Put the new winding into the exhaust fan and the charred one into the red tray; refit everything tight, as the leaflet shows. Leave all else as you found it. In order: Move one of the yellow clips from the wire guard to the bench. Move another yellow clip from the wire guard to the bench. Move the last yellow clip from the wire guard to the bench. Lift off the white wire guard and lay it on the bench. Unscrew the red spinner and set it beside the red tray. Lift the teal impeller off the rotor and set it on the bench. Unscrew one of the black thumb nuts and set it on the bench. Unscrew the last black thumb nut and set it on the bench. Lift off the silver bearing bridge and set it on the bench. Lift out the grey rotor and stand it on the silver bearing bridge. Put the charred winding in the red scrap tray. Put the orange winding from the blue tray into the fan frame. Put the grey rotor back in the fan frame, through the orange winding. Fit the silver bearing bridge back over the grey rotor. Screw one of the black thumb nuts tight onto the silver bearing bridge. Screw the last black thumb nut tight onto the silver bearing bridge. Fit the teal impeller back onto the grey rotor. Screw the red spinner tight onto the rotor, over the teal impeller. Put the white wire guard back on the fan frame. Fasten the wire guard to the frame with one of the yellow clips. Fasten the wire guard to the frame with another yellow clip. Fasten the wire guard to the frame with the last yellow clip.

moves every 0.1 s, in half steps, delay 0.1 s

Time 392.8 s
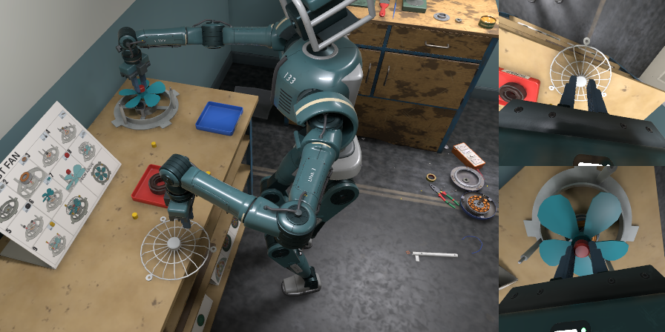C549 R390743561500600501562500578026e464696575 L452734400500600500485500401020e519688367

R500508500500614500500
R500508500499612502500
R500508500499612502500
R498508499500612500500
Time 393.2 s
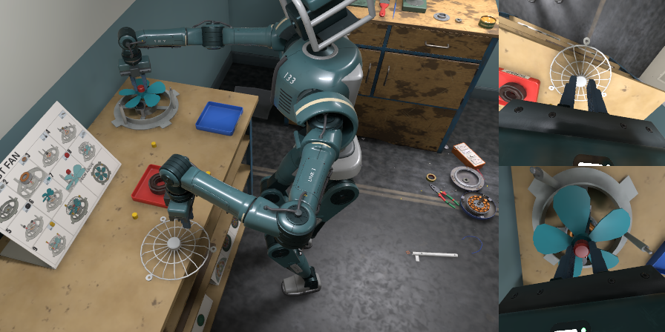C549 R390743561500600501600500510026e464697575 L452734400500600500485500401020e519688367

R498508499498612499500
R498508499499612502500
R500508500499606502510
R500508500500568500508
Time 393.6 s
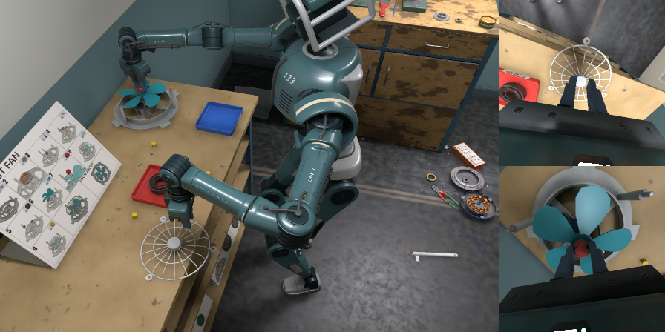C549 R390743561500600501577501436026e464697574 L452734400500600500485500401020e519688367

R500504500500528500500
hold
hold
hold
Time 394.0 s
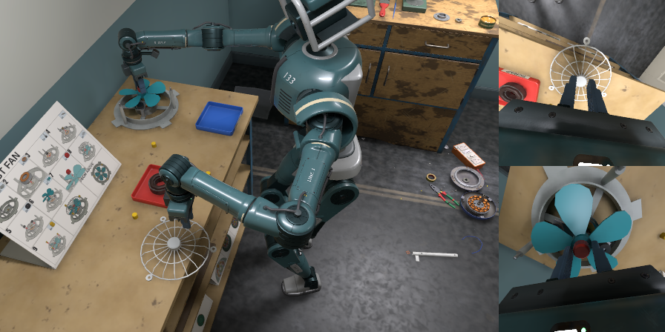C549 R390744561500600501553501415034e464698574 L452734400500600500485500401020e519688367

hold
R500500500500454500500
R500500500500410500500e497502498
R498500499500388500500
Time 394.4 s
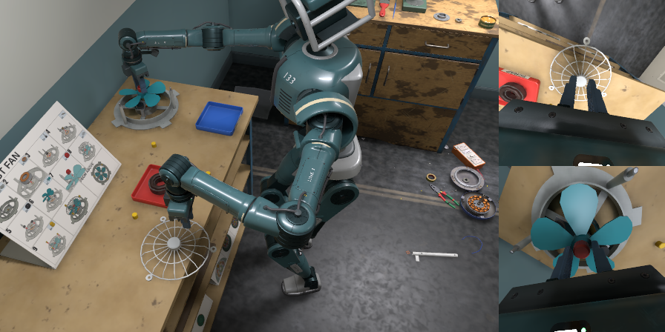C549 R390744562500600501570501428034e464698574 L451734400500600500485500401020e519688367

R501500498501388498500
R500498500501388498500
R500498500500388500500
R500500500500388500500
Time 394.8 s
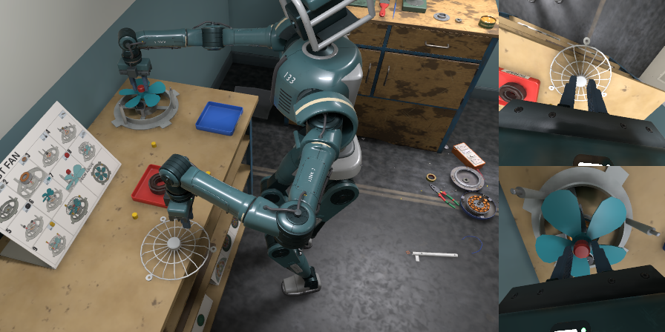C549 R390744561500600501600500501034e464698574 L451734400500600500485500401020e519688367

R500500500500388500500
R500500500501386498500
R499500502501388498500
R500498500500388500500
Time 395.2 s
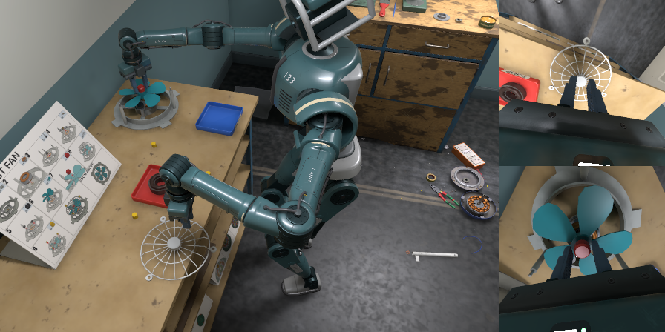C549 R390744561500600501568499573034e464697575 L451734400500600500485500401020e519688367

R500498500500388500500
R500500500500386500500
R500500500501386498500
R500500500501388498500
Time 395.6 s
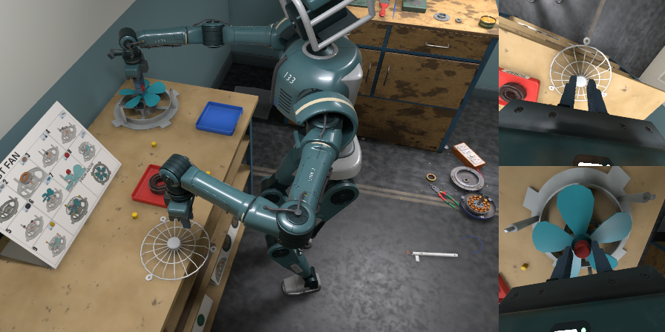C549 R390744561499600501494499600034e464696576 L451734400500600500485500401020e519688367

R500498500500388500500
R500498500498388499500
R500500500500388500500
R498500499500388500500
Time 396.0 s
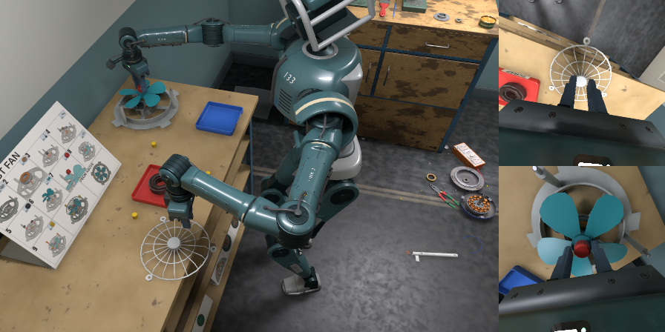C549 R390744561500600500424500565034e464695576 L452734400500600500485500401020e519688367

R500500500501386498500
R500498500501386498500
R500500500500388500500
R500500500500388500500
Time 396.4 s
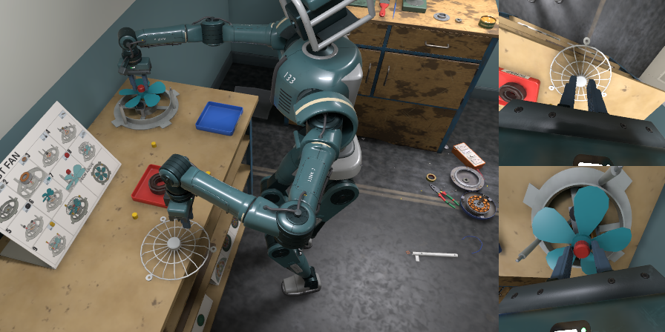C549 R390744561500600500401500490034e464694576 L451734400500600500485500401020e519688367

R500500500501388498500e502504497
R500498500501388498500
R500500500501388498500
R500498500500388500500
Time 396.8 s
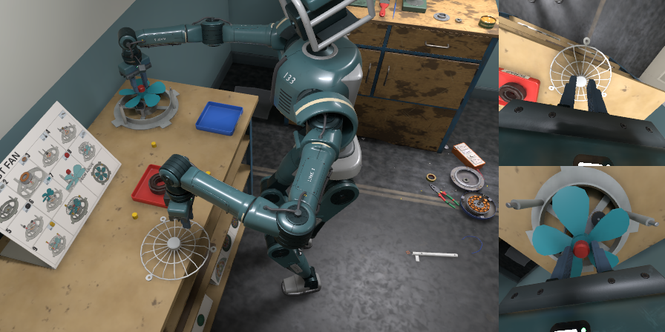C549 R390744561500600501438500421034e464694576 L451734400500600500485500401020e519688367

R500498500498394499500
R500500500500432500500
R500500500500472500500
hold
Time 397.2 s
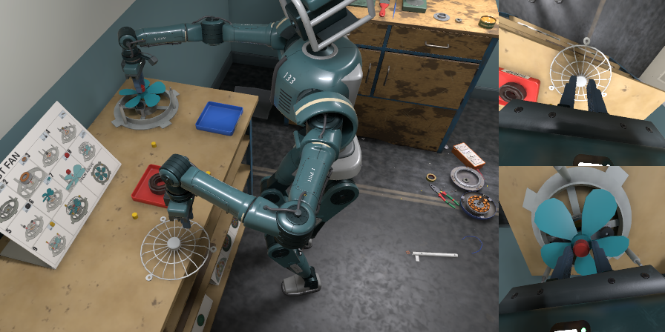C549 R390743561500600500494500400034e464693576 L451734400500600500485500401020e519688367

R500500500500500500466
hold
hold
hold
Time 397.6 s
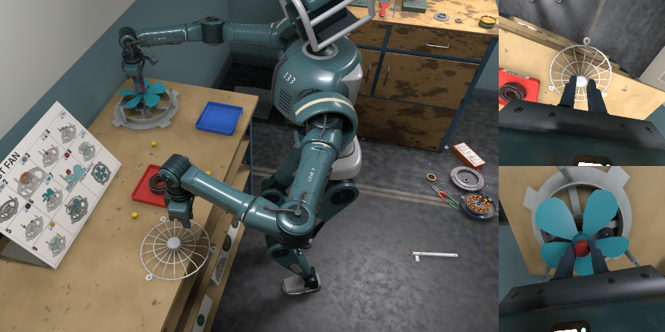C549 R390743561500600500495500400027e464693577 L451734400500600500485500401020e519688367

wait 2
R500504500
R500508500500508500500
R500508500500546500500
R500510500500586500500
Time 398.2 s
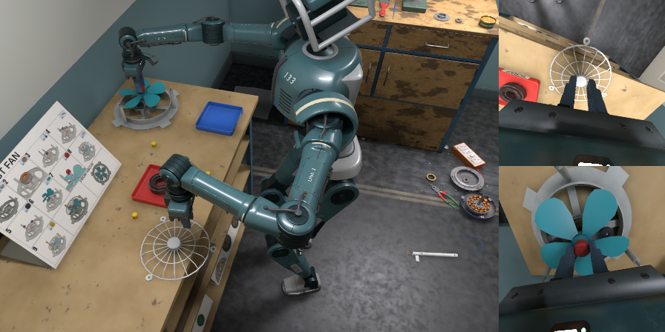C549 R390743561499600500489500401027e464693577 L452734400500600500485500401020e519688367

R500510500498608499500
R500510500498614499500
R500510500498614499500
R501508498500614500500
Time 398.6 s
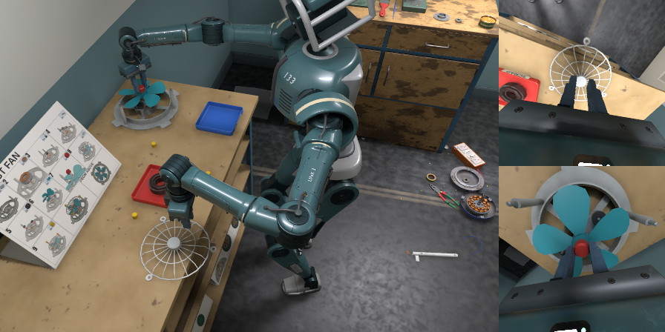C549 R390743561499600500424500435027e464693576 L452734400500600500485500401020e519688367

R501508498500614500500
R500508500498614499500
R500508500497614501500
R499508497499614502500
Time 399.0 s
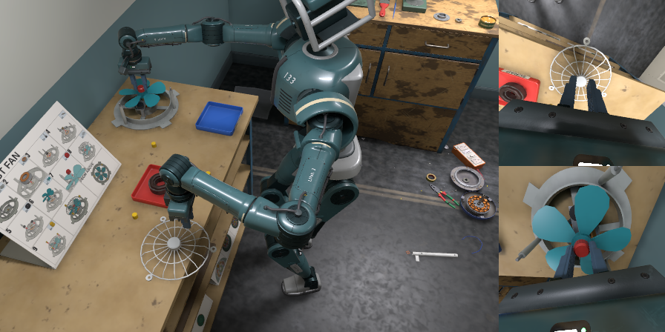C549 R390743562500600501400500510027e464694576 L452734400500600500485500401020e519688367

R499508497500614500500
R498508499500616500500
R498508499499614502500e501514498
R500508500499614502500
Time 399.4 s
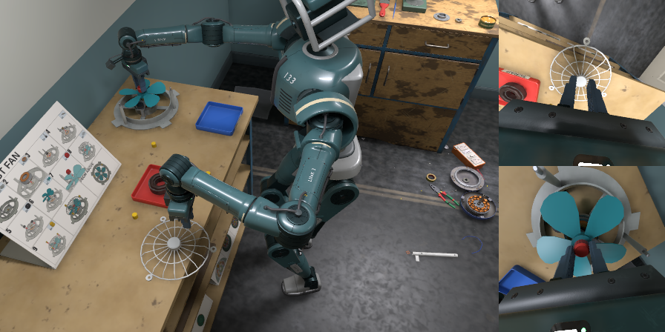C549 R390743561500600501439499579027e464694576 L452734400500600500485500401020e519688367

R498508499499614502500
R498508499499614502500
R498508499499614502500
R498508499497616501500
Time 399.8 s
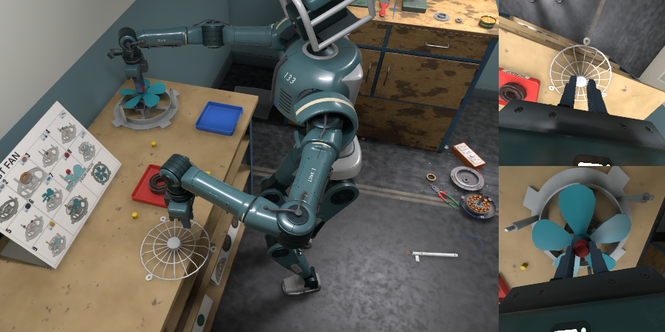C549 R390743561500600501514499599027e464696575 L452734400500600500485500401020e519688367

R500508500497616501500
R498508499499614502500
R498508499499614502500
R498508499499614502500
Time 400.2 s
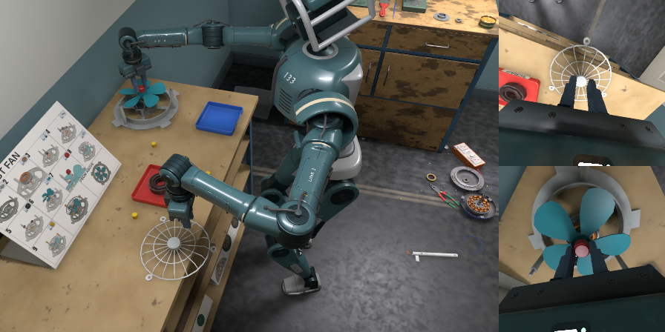C549 R390744561500600501582499558027e464696575 L452734400500600500485500401020e519688367

R498508499499614502500
R498508499499614502500
R498508499499614502500
R498508499499614502500
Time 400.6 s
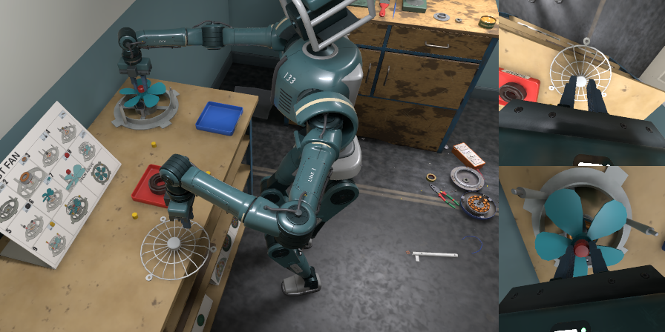C549 R390744561500600501598500481027e464697574 L452734400500600500485500401020e519688367

R498508499499614502500
R498508499499608502510
R498508499499570502508
hold
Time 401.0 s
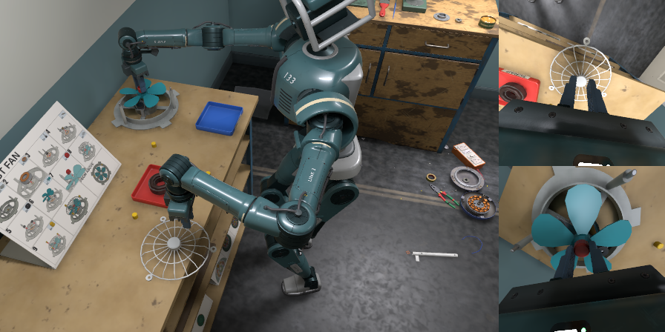C549 R390744561500600501558500418031e464698574 L452734400500600500485500401020e519688367

R499502502
hold
hold
hold
R500500500500456500500
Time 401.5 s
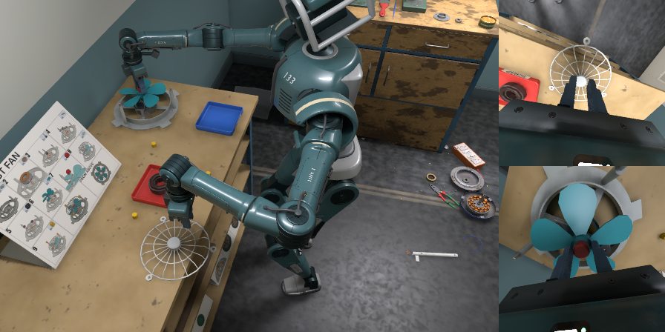C549 R390745561500600500554500416035e464698574 L451734400500600500485500401020e519688367

R500500500500412500500
R500498500501390498500e499500495
R500498500501388498500
R501500498501388498500
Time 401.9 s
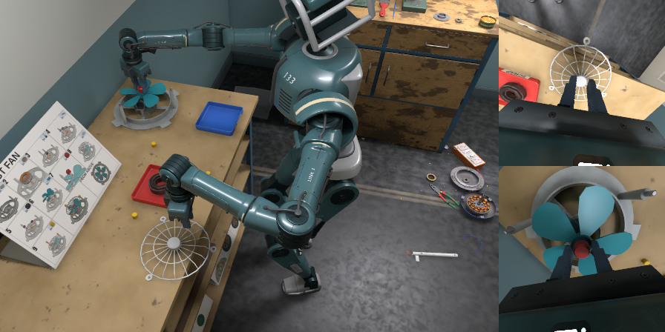C549 R390744562500600501587500451035e464698574 L451734400500600500485500401020e519688367

R499500502500388500500
R500500500500386500500
R500500500500386500500
R500498500500388500500
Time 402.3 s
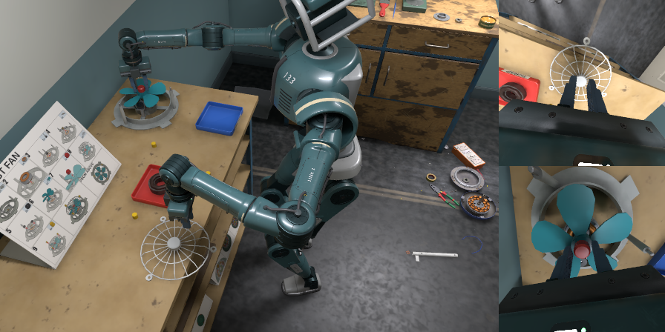C549 R390745561500600501595500530035e464698575 L451734400500600500485500401020e519688367

R499498502500388500500
R500498500501388498500
R500500500501388498500
R500500500500388500500
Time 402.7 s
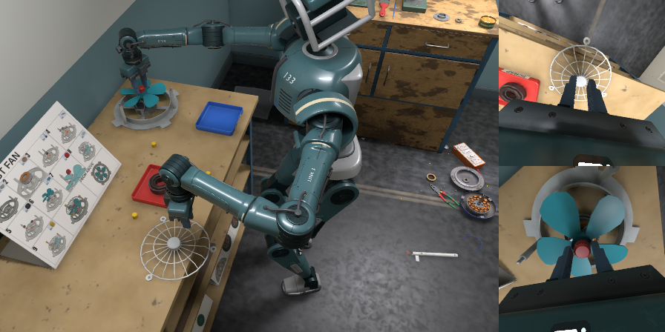C549 R390744561500600501544499590035e464696575 L451734400500600500485500401020e519688367

R500500500500388500500
R500500500500386500500
R498500499501386498500
R500498500501388498500
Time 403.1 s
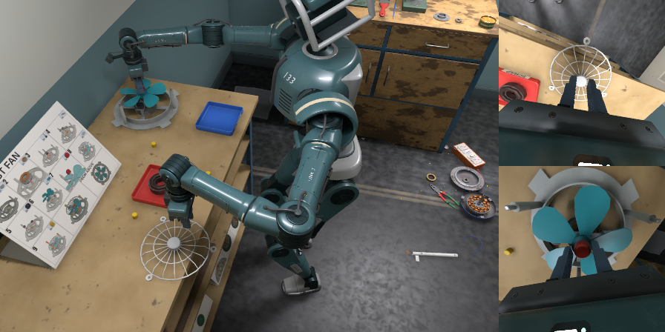C549 R390744561499600501466499594035e464696576 L452734401500600500485500401020e519688367

R501498498498388499500
R500500500498388499500
R499500502500388500500
R500500500500386500500
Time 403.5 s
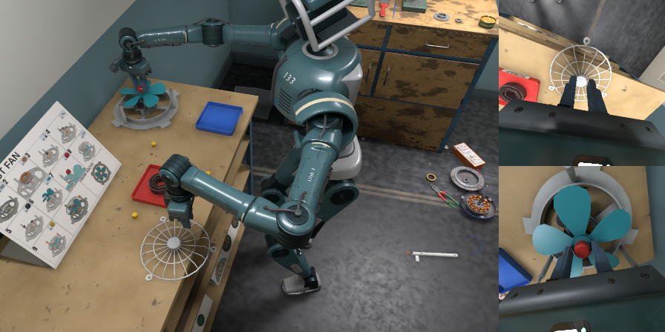C549 R390744561500600500409500540035e464694576 L452734400500600500485500401020e519688367

R500500500500386500500
R500498500501388498500
R500498500501388498500
R500498500500388500500
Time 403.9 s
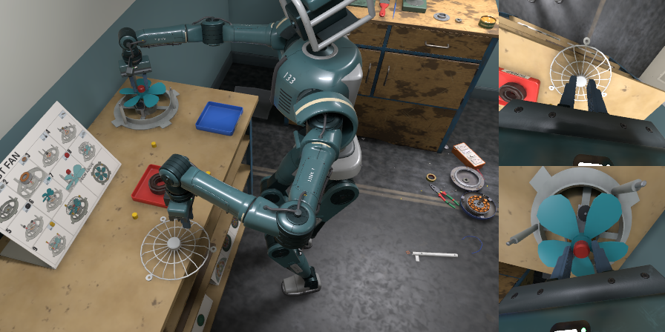C549 R390744561500600500408500462035e464694576 L451734400500600500485500401020e519688367

R500500500500388500500
R500500500500388500500
R500500500501394498500
R500500500500432500500
